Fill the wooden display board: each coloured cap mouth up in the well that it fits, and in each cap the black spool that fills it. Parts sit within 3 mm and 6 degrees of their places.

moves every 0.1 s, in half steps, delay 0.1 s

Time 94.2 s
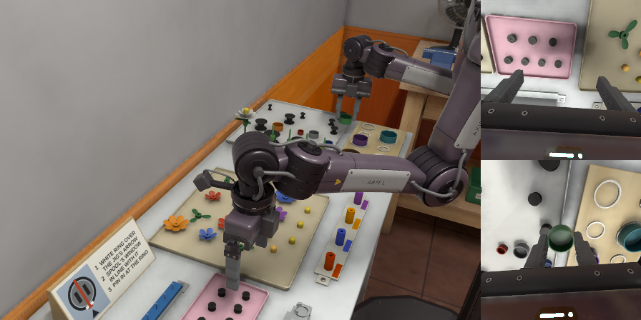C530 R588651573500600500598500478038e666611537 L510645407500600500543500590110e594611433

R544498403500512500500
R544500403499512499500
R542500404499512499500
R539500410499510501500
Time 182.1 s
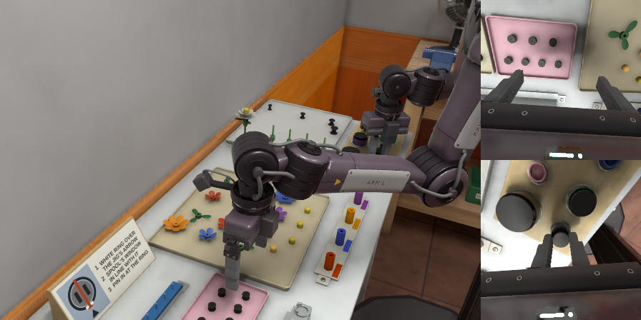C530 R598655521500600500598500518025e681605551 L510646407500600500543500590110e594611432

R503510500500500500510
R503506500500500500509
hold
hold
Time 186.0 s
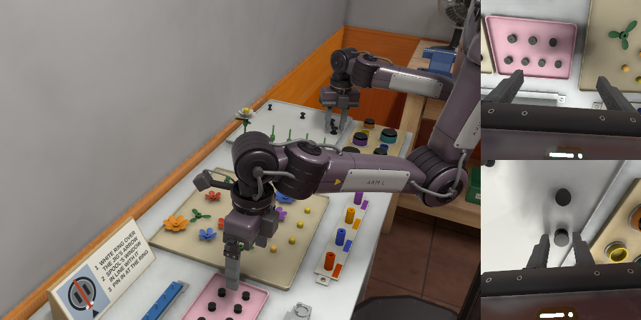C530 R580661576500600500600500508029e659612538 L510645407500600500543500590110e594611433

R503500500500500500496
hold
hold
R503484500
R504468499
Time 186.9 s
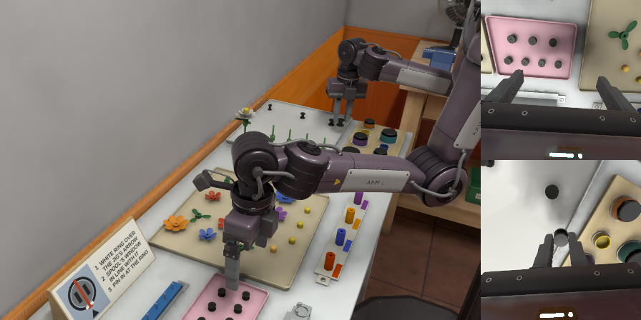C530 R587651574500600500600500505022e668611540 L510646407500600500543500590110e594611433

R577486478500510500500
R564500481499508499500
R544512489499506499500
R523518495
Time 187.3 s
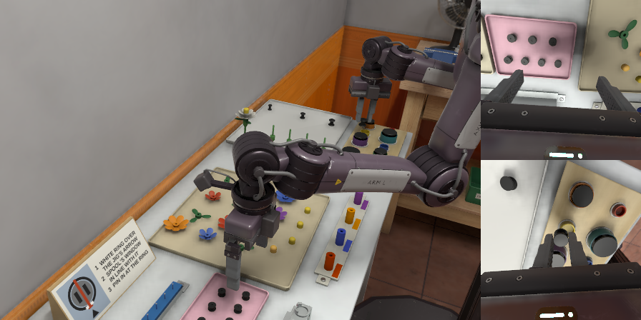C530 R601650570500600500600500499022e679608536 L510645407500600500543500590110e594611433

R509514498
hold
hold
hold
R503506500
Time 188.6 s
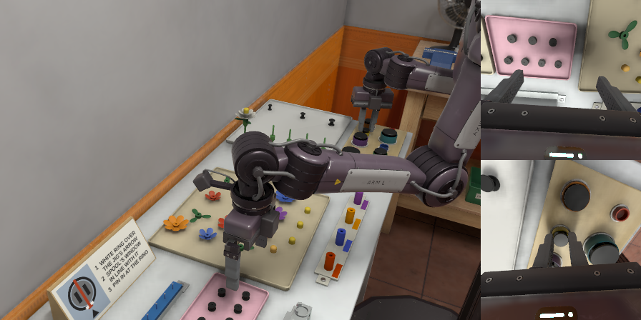C530 R602658570500600500600500498022e680608530 L510645407500600500543500590110e594611432

hold
hold
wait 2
R501484499
R499470501
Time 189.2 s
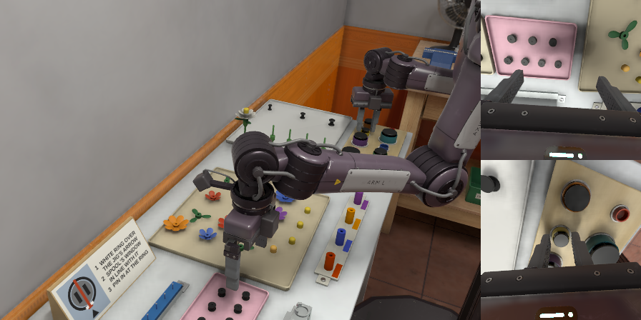C530 R602656570500600500600500498031e680608531 L510646407500600500543500590110e594611432

R491466511
R479472522
R463482539501498501500
R450490552500496500500
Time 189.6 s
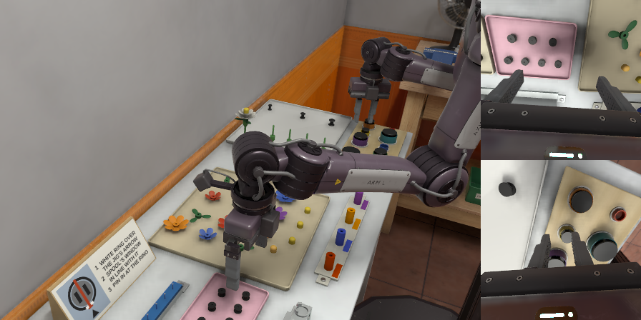C530 R599651574500600500600500499031e678609535 L510645407500600500543500590110e594611432

R441498557500496500500
R439504558500496500500
R450510552
R461514541500496503500
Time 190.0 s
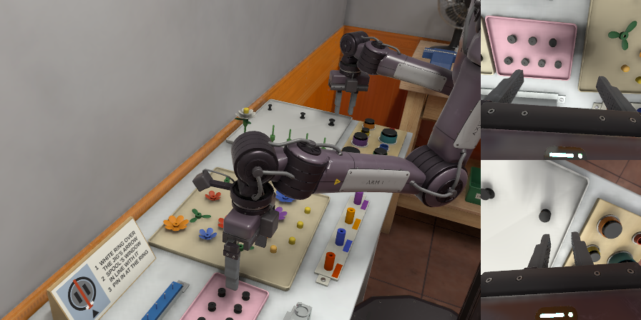C530 R586651586501600500600499501031e663611542 L510645407500600500543500590110e594611432

R476518524
R490520509
R498512504
hold
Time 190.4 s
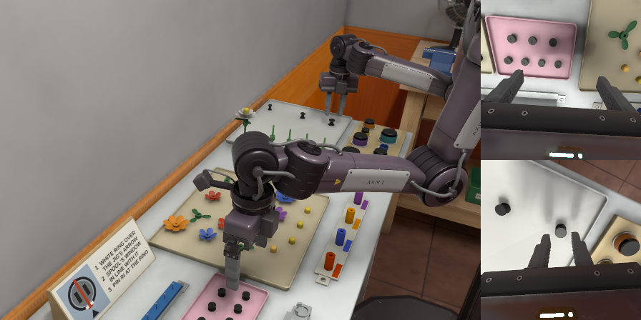C530 R581655591500600500600500503031e654611542 L510645407500600500543500590110e594611433

hold
R501512501
R501524501
R501524499
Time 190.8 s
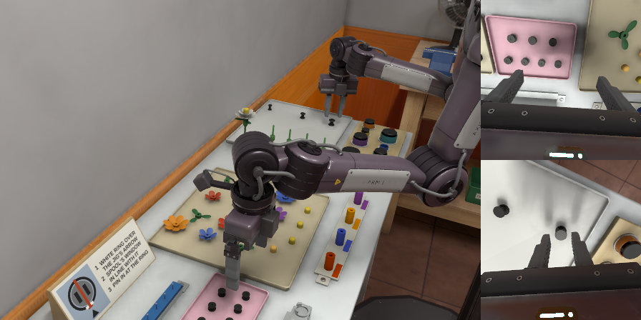C530 R581657591499600500600501503031e654612542 L510645407500600500543500590110e594611433

R503518500501500499486
R503510500
hold
hold
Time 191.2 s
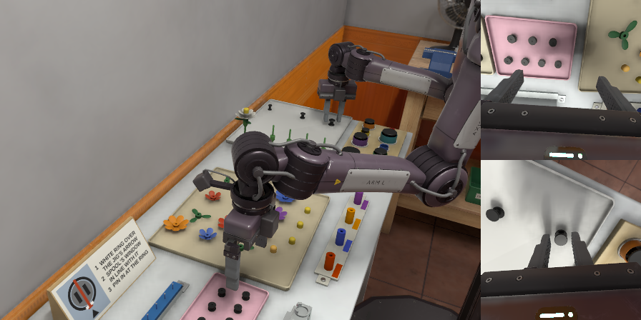C530 R581661591500600501600500503031e654612541 L510645407500600500543500590110e594611433

hold
R501500501500500500496
hold
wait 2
R503484500
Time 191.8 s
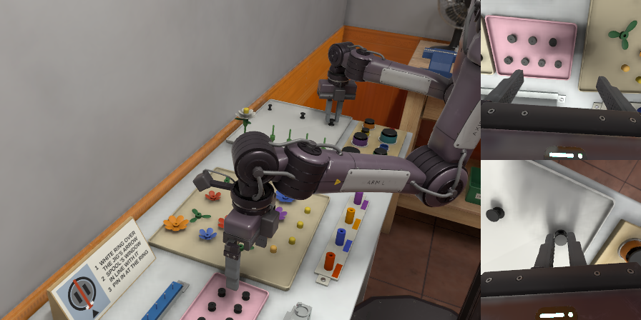C530 R581661591500600500600500503019e653612541 L510645407500600500543500590110e594611432

R503470497
R513466485
R524468470499500501500
R537472452499498501500
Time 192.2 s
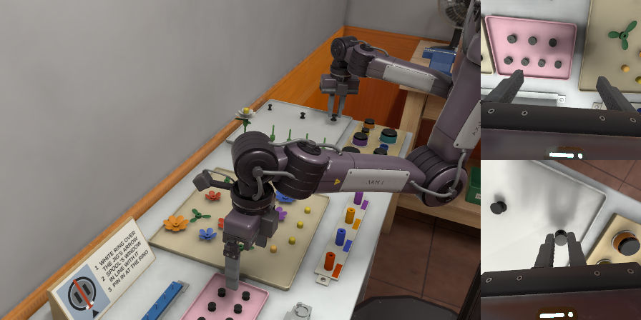C530 R583654588500600500600500503019e658612541 L510645407500600500543500590110e594611433

R549476436
R557478426500498500500
R559480422
R557484420499496499500
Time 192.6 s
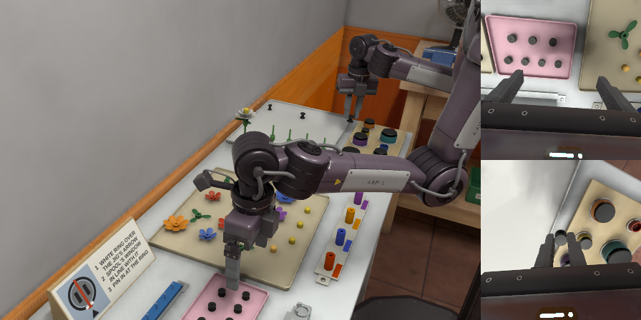C530 R595649572499600501600501504019e675609538 L510645407500600500543500590110e594611433

R557486420
R557492423500498500500
R555498427500498500500e572464507
R546510441e555470504
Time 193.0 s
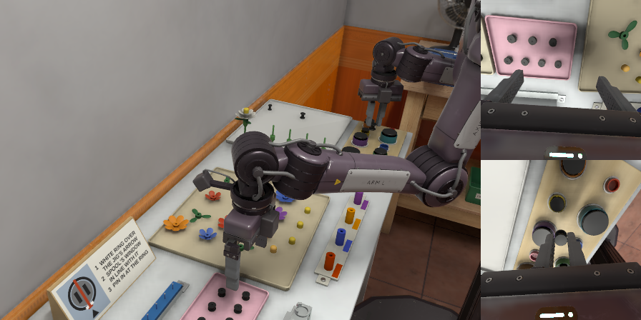C530 R607647555500600501600500507019e692602538 L510645407500600500543500590110e594611432

R534522458e537478493
R518528475e519488485
R509526489500498500500e505496485
R504516496
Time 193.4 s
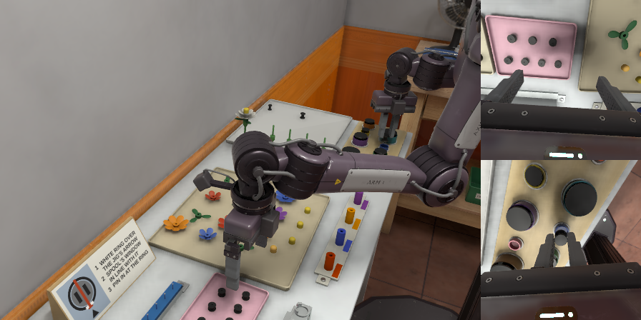C530 R611652549500600500600500507019e698599536 L510645407500600500543500590110e594611432

hold
hold
hold
R501506501
R503512503
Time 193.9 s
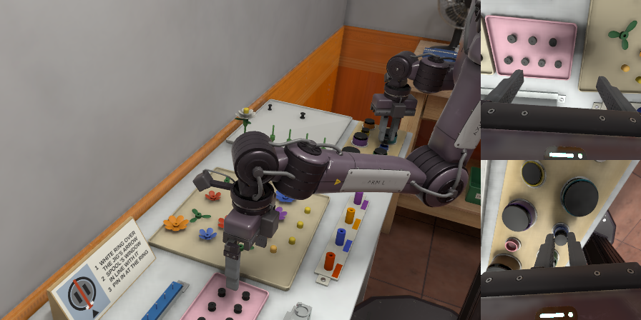C530 R611653549500600500600500508019e698599535 L510645407500600500543500590110e594611432

R503516503
R503514500
R501512499
R501510499500500500510
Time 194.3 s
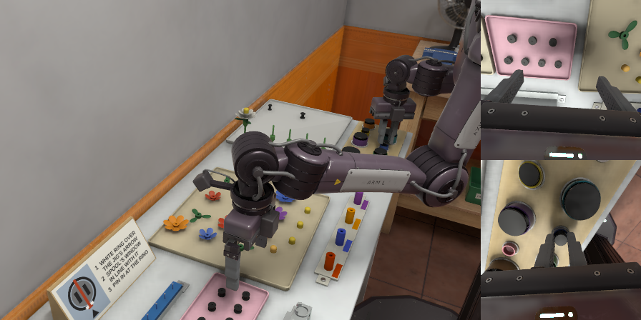C530 R611656549500600500600500508019e697599532 L510646407500600500543500590110e594611432

R501506501500500500509
hold
hold
hold
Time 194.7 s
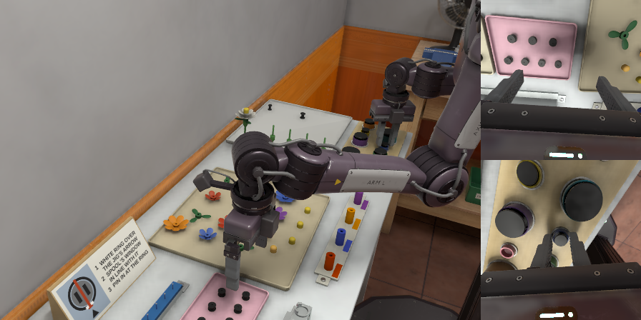C530 R611658549500600500600500508029e697600531 L510646407500600500543500590110e594611432

hold
hold
hold
R503484500
R501468501
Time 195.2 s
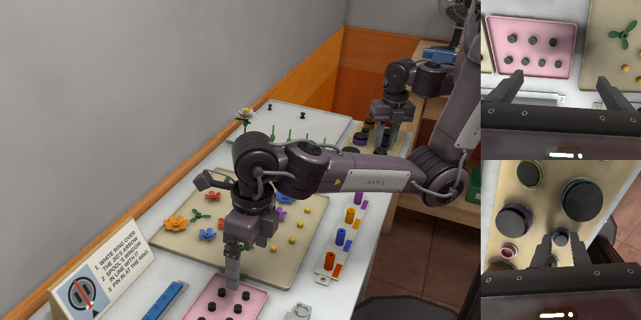C530 R611658549500600500600500508028e697600531 L510645407500600500543500590110e594611432

R491464511
R481466523
R461474541499498501500
R445482556499496501500
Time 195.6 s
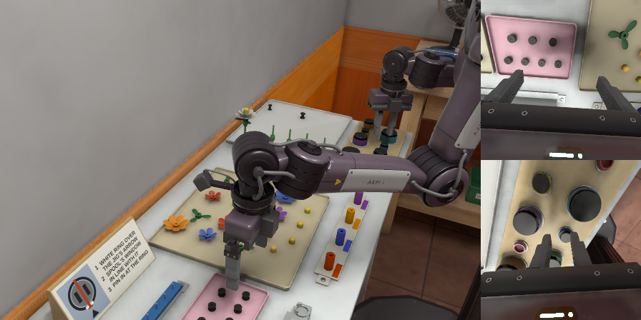C530 R608650553500600501600500508028e695601537 L510645407500600500543500590110e594611432

R436492564500496500500
R433496569500496500500
R432500571500496500500
R432502571500496500500
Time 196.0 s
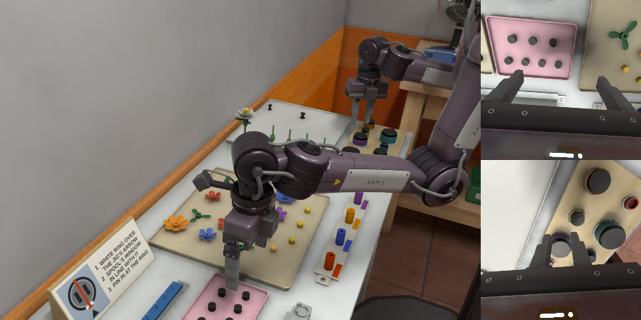C530 R593649567500600500599500511028e678608538 L510645407500600500543500590110e594611432

R433500569
R433500569501496501500
R432502568501496501500
R433502569501496501500
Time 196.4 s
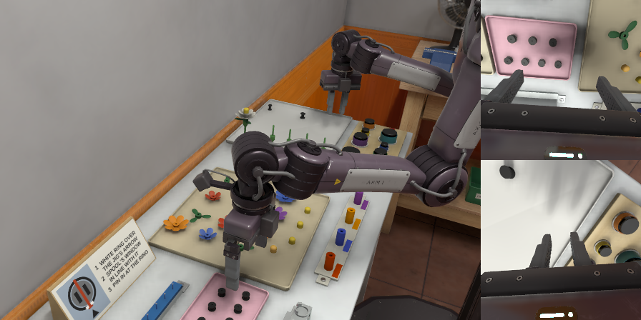C530 R578649582500600500599500514028e658611543 L510645407500600500543500590110e594611432

R435504568501496501500
R438506562501496501500
R450512552
R463518539501498501500
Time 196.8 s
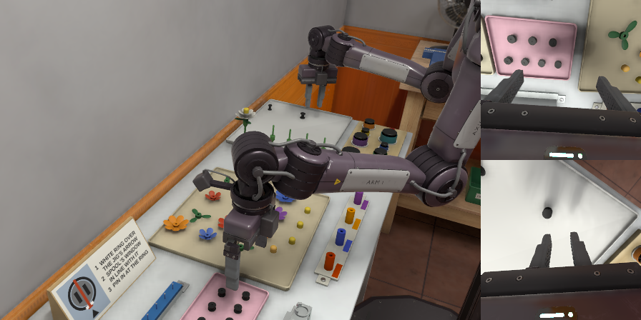C530 R564651597500600500599500517028e640609549 L510646407500600500543500590110e594611433

R479520525
R490518512
R497512506
hold
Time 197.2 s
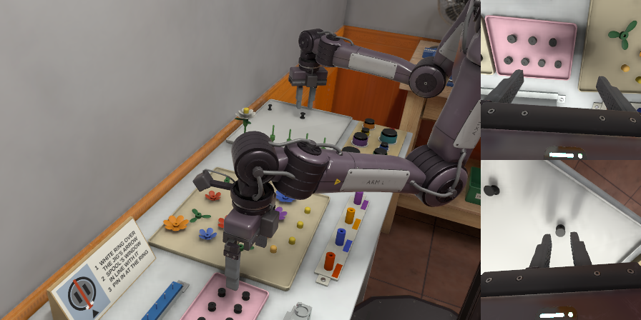C530 R559655601500600500598500517028e633606551 L510645407500600500543500590110e594611433

hold
hold
R503510500
R501522501
R501524499
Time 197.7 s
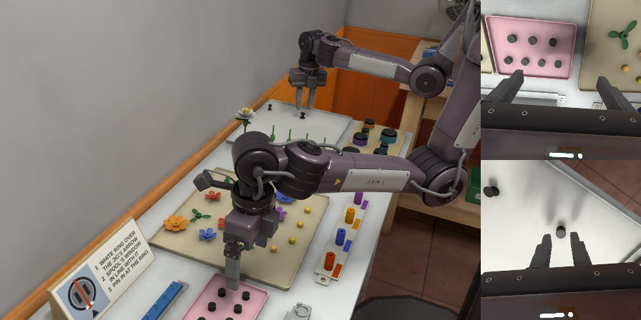C530 R559656602500600500598500517028e632606550 L510645407500600500543500590110e594611433

R501518499500500500486
R503510500
R501504501
hold
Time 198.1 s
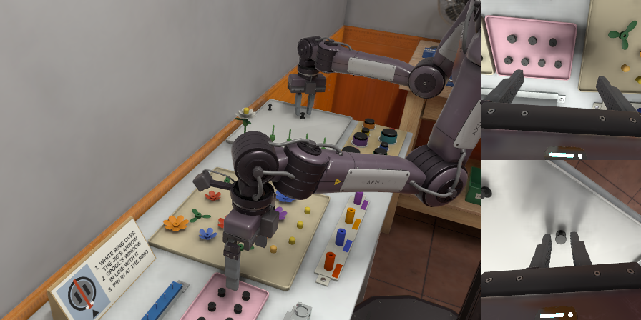C530 R559661602500600500598500517028e632606550 L510645407500600500543500590110e594611433

hold
hold
R503498500500500500496
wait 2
R503484500
